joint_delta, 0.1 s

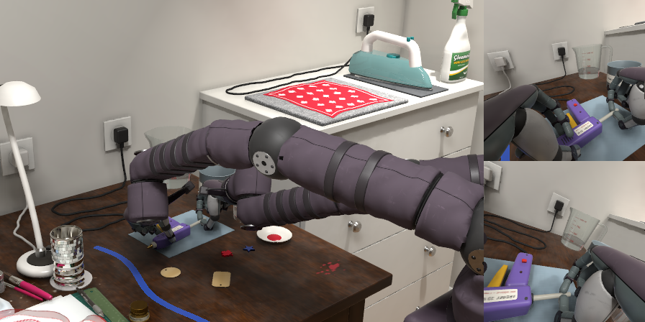R joints -40 110 -71 38 5 18 88, 858 84 7, 37 13 -92, 87 -39 30, 0, tips 14 32 121, 18 47 123, 7 38 65, -9 37 57, -23 35 52. L joints 10 72 -5 43 54 32 -54, 833 203 32, 15 -52 -84, -98 6 -21, 14, tips 15 -18 142, 20 -41 131, 2 -53 139, -8 -23 76, -22 -25 70. Torso joints 509. Camera -342 1025 765, 70 -62 -36, -66 -75 3

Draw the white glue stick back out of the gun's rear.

R510494504505499499490500t506522490i503485488m500500500r500500500l500500500 L510514497496494496491487t491481496i500499503m503517491r500500501l500500501 T499
